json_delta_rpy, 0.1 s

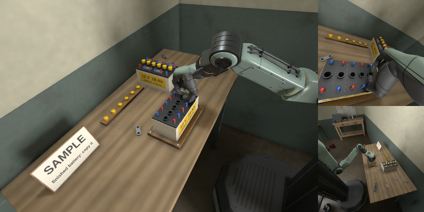R 493 124 94, 6 9 -99, 85 -52 0, 6, tips 22 38 129, 24 70 131, 8 55 76, -13 52 67. Base. Camera 279 571 539, 42 -58 -70, -85 -52 -9

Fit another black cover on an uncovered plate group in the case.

{"arm": {"grip": 0.08, "thumb": {"thumb_x": 0.0, "thumb_y": -1.3, "thumb_z": -0.1}, "index": {"index_x": -1.0, "index_y": 1.5, "index_z": -0.1}, "middle": {"middle_x": 0.0, "middle_y": -0.2, "middle_z": 1.5}, "ring": {"ring_x": 0.0, "ring_y": -1.0, "ring_z": 2.1}}}
